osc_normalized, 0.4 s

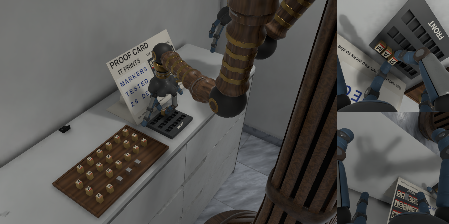R 569 -351 1122, 0 0 -100, 0 100 0, 195, tips 0 -110 179, 109 0 179, 0 109 179, -109 0 179. L 552 84 943, 1 -2 -100, -98 -21 0, 17, tips 0 19 179, 138 0 164, 0 -18 179, -137 0 166. Camera -300 833 1826, 58 -53 -62, -67 -74 1

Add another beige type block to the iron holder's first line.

[0.000, 0.000, 0.000, 0.000, 0.000, 0.000, -1.00, 0.000, 0.000, 0.000, 0.000, 0.000, 0.000, 0.000, 0.000, 0.000, 0.000, 0.000, 0.000, 0.001, 0.002, -0.030, 0.000, 0.000, 0.000, 0.98, 0.000, 0.000, 0.000, 0.000, 0.000, 0.000, 0.000, 0.000, 0.000, 0.008, 0.000, 0.007]
